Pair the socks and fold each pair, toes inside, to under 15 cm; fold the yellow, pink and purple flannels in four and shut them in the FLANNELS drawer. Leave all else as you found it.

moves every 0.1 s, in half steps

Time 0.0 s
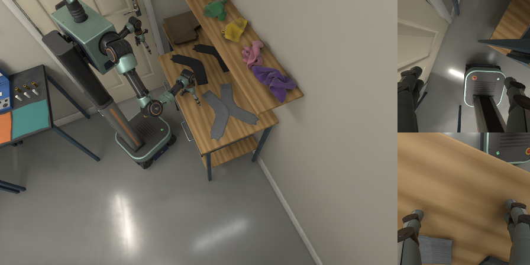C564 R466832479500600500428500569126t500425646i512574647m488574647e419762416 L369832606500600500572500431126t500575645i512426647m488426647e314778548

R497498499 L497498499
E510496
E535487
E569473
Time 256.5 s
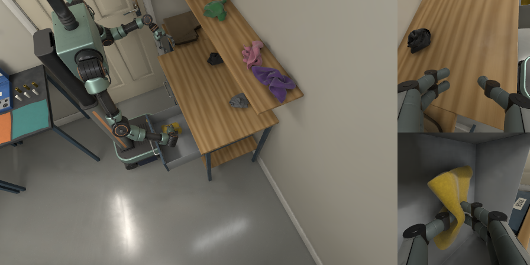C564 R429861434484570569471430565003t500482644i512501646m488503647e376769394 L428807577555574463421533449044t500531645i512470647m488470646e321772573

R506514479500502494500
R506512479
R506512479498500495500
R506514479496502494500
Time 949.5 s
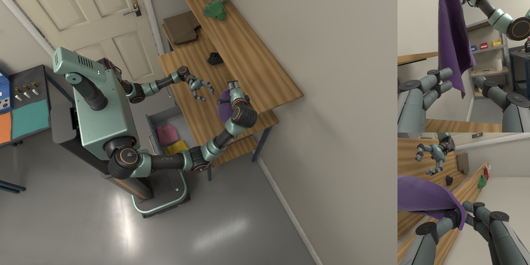C564 R524704403490544589492410543000t500493646i512506648m488505647e484741334 L497763435558486420424526440036t500527646i512474647m488474647e388774452

R500498506 L512498485490514505500
R500498506 L513498483490512505500
R498498506 L513498483489512507500
R498498506 L513498483489512507500
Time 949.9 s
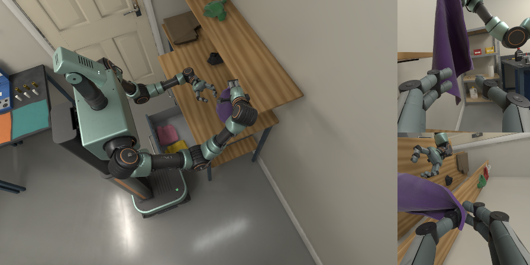C564 R524704405490544589492410543000t500493646i512506648m488505647e484741335 L500762431551482416418518446036t500527646i512474647m488474647e395773449

R498498506 L512498485490512505500
R498496506 L515498484488512504500
R498498506 L515498484490512505500
R498498506 L513498483489512507500
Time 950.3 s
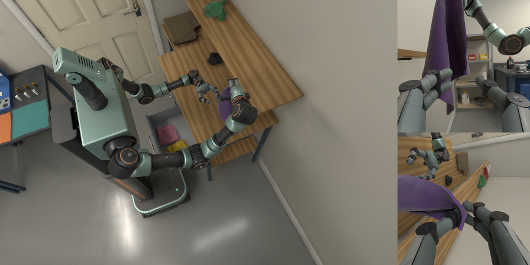C564 R524704407490544589492410543000t500493646i512506648m488505647e484740337 L503762428544476414413511452036t500527646i512474647m488474647e403772448

R498498506 L512498485489512507500
R498496506 L513498483490512505500
R498496506 L513498483490512505500
R498498506 L512498485490512505500
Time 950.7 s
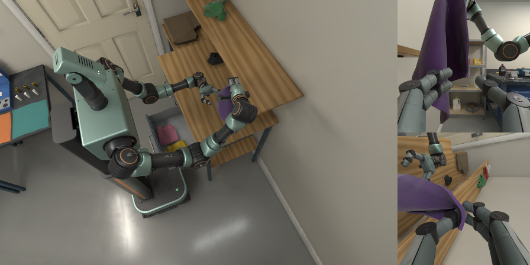C564 R524704408490544589492410543000t500493646i512506648m488505647e483740338 L506762425538471412409503460036t500527646i512474647m488474647e410769446

R499498504 L506498489
L500498496497502501500
L496498499
hold
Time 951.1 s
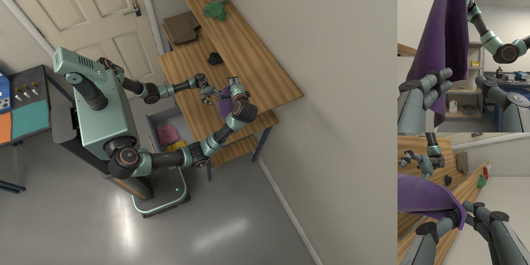C564 R524704408490544589492410543000t500493646i512506648m488505647e483740339 L507762424536469412408501462036t500527646i512474647m488474647e412768446

hold
hold
hold
hold
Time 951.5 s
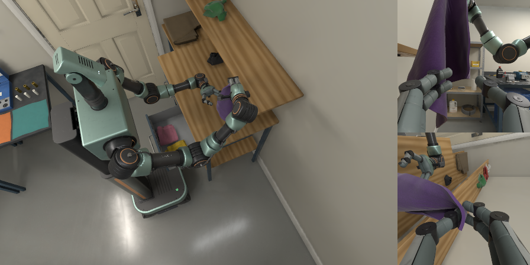C564 R525704408490544589492410543000t500493646i512506648m488505647e483740339 L507762424536469412408502462036t500527646i512474647m488474647e412768446

hold
hold
hold
hold
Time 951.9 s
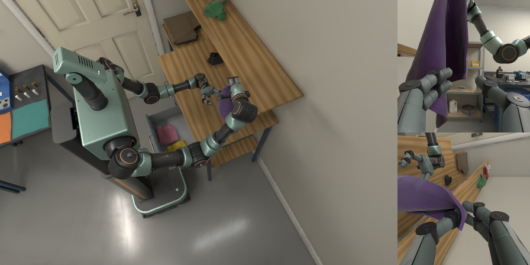C564 R524704408490544589492410543000t500493646i512506648m488505647e483740339 L507762424536469412408502461036t500527646i512474647m488474647e412768446

hold
hold
hold
hold
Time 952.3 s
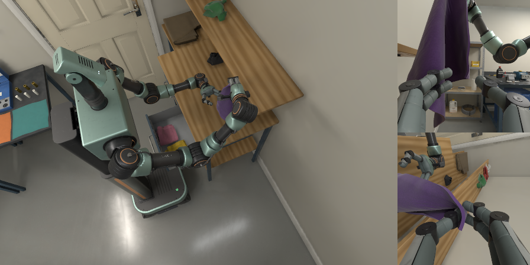C564 R525704408490544589492410543000t500493646i512506648m488505647e483740338 L507762424536469412408502461036t500527646i512474647m488474647e412768446

hold
hold
hold
hold
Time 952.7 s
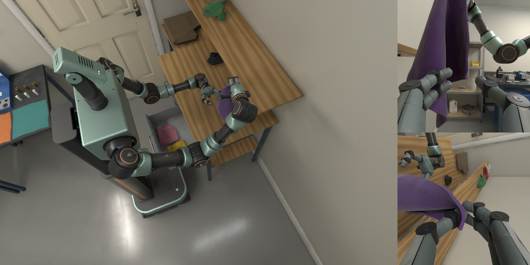C564 R525704408490544589492410543000t500493646i512506648m488505647e483740338 L507762424536469412408502461036t500527646i512474647m488474647e412768446

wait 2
L499494491t500498500i500502500m500502500
L502492484t500493499i500505499m500506499
L503492480t500497499i500502499m500503499
L504492478t500492498i500506499m500507499
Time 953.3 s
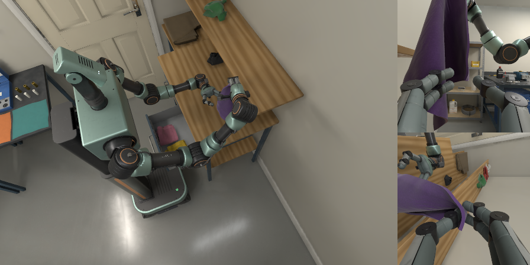C564 R524704408490544589492410543000t500493646i512506648m488505647e483740338 L507761422536469412408502462028t500523645i512477646m488477646e412768444

L503492480t500502501i500499501m500499501
L503492480t500503501i500499501m500498501
L503492482
L503492482
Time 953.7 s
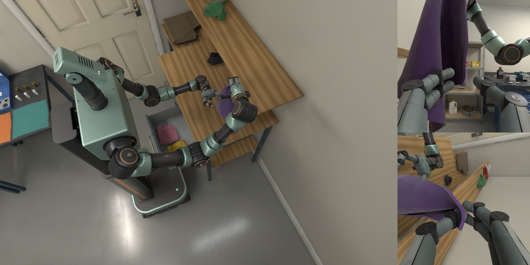C564 R525704408490544589492410543000t500493646i512506648m488505647e483740338 L509760417536469412408502462030t500524645i512477647m488477647e413768441

L502492484
L502492484
L502492484
L502492484
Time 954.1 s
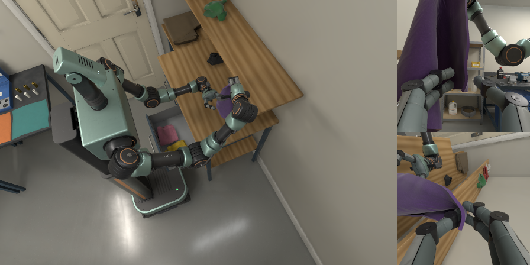C564 R525704408490544589492410543000t500493646i512506648m488505647e483740339 L510759414536469412408502461031t500525645i512477647m488477647e413769439

L502492484
L502494484
L500494489
L498496495
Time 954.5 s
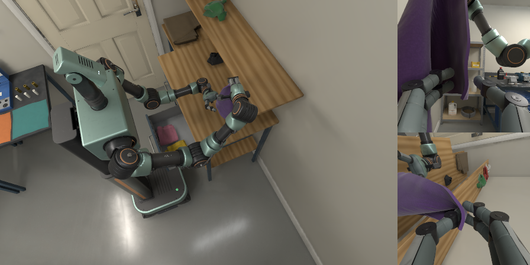C564 R525704408490544589492410543000t500493646i512506648m488505647e483740339 L510758411536469412408501462031t500525645i512477647m488477647e414769437

hold
hold
hold
hold
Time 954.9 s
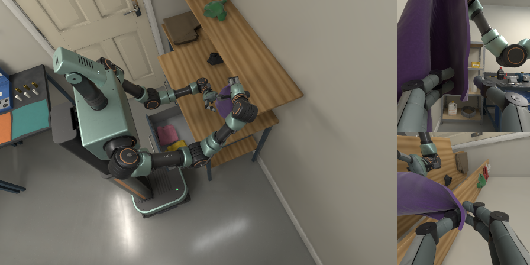C564 R525704408490544589492410543000t500493646i512506648m488505647e483740339 L510758411536469412408502461031t500525645i512477647m488477647e414769437

hold
L496496500
hold
hold
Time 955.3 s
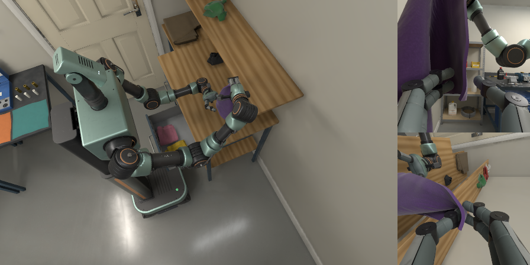C564 R525704408490544589492410543000t500493646i512506648m488505647e483740338 L510758411536469412408502461031t500525645i512477647m488477647e414769437

hold
hold
L499498497t500495500i500505500m500506500
hold
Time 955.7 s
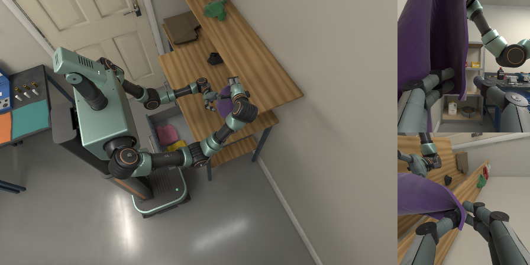C564 R525704408490544589492410543000t500493646i512506648m488505647e483740338 L510758411536469412408502461029t500524645i512478647m488477647e414769437

L499496497t500495500i500505500m500506500
L499496497t500495500i500505500m500506500
L499496497t500495500i500505500m500506500
L499498497t500495500i500505500m500506500
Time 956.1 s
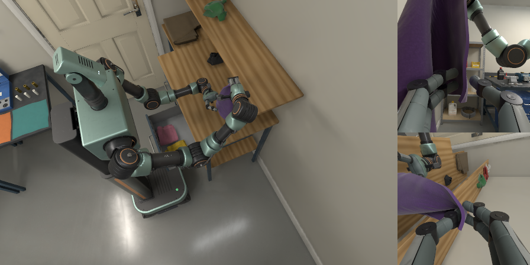C564 R525704408490544589492410543000t500493646i512506648m488505647e483740338 L511758411536469412408502462015t500517645i512484647m488485647e414769436

L499498497t500495500i500505500m500506500
L499496497t500495500i500505500m500506500
L499496497t500495500i500506500m500506500
L499498497t500495500i500506500m500506500
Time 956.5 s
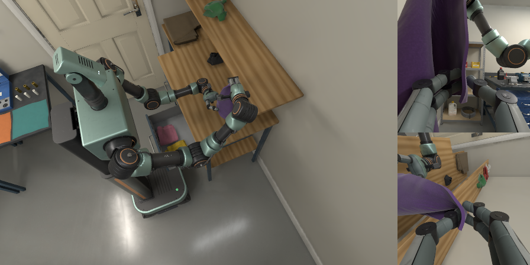C564 R525704408490544589492410543000t500493646i512506648m488505647e483740338 L511757410536469412408502462003t500511645i512490647m488492647e414769436

L499498497t500495500i500506499m500506499
Lt500495500i500506500m500507499
Lt500494500i500506500
Lt500499499i500507499
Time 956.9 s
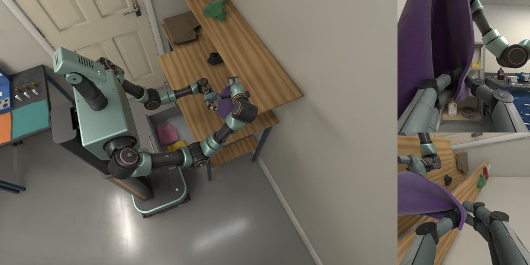C564 R525704408490544589492410543000t500493646i512506648m488505647e483740338 L511757410536469412408502461000t500509647i512494648m488494649e414769436

Lt500488495i500509496m500511495
Lt500479489i500515492m500517491
Lt500473485i500519489m500522488
hold
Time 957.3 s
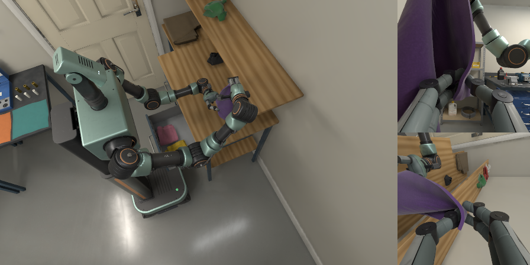C564 R525704408490544589492410543000t500493646i512506648m488505647e483740339 L511757410536469412408502461000t500508647i512496647m488496648e414769436

Lm500521489
hold
hold
hold
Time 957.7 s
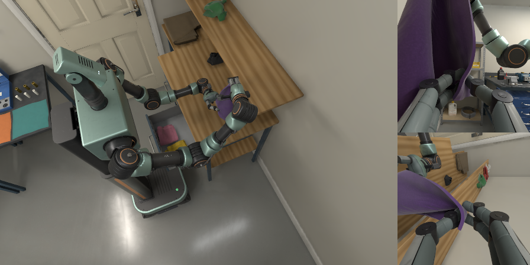C564 R525704408490544589492410543000t500493646i512506648m488505647e483740339 L511757410536469412408502461000t500508646i512496647m488496648e414769436

hold
hold
hold
hold
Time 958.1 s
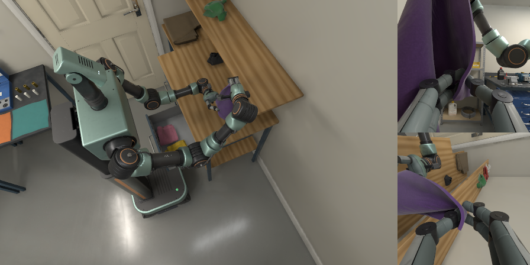C564 R525704408490544589492410543000t500493646i512506648m488505647e483740339 L511757410536469412408502461000t500508646i512496647m488496648e414769436

hold
R501510492496508509500 L498496510509498504500
R504524484494516521500 L498496523519496507500
R505530481493518525500 L496496526522496508500
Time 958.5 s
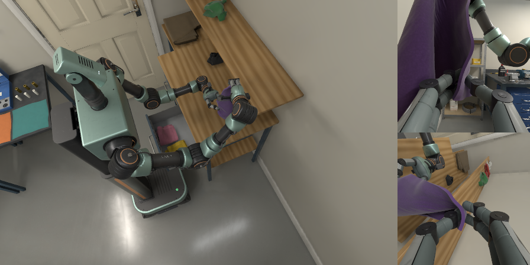C564 R525706407492545589501411545000t500493646i512506648m488505647e483741337 L511757412538476411408502460000t500508646i512496647m488496648e413769438

R506530479492518527500 L495496526522496508500
R506528479492518527500 L497496525523496507500
R505530481492518527500 L497496525523496507500
R505530481493518525500 L497494525522496508500
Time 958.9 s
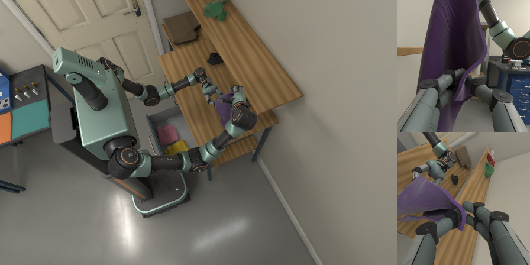C564 R527713403494549587524416548000t500493646i512506648m488505647e482745333 L511757418542493409409504458000t500508646i512496647m488496648e412769442

R505528481493518525500 L497496525521496508500
R505528481492520527500 L497496525522496508500
R507528481492520527500 L497496525522496508500
R507528481493518525500 L497494525522496508500
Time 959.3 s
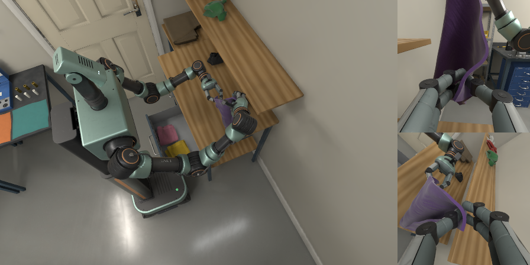C564 R529720399497552585547426548000t500493646i512506648m488505647e480747330 L511757423544511411410505456000t500508646i512496647m488496648e412768447

R507530481493518525500 L498496523523496507500
R506538485492518527500 L500494523523496507500
R502546488492518527500 L501494526521496508500
R502550490492518527500 L502494529522496508500
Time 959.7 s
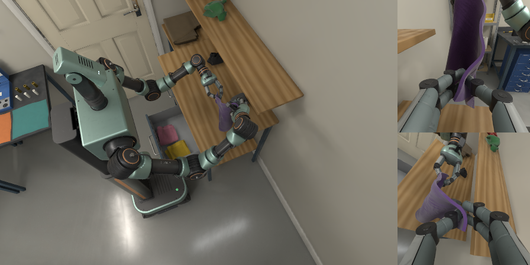C564 R531728396497557582566439544000t500493646i512506648m488505647e479750327 L511757429546527415411507454000t500508646i512496647m488496648e414766450

R503548493491518524500 L503496527522496508500
R504548491491518524500 L502494524522496508500
R502548490493518525500 L502494524522496508500
R502552490492520527500 L501494526522496508500
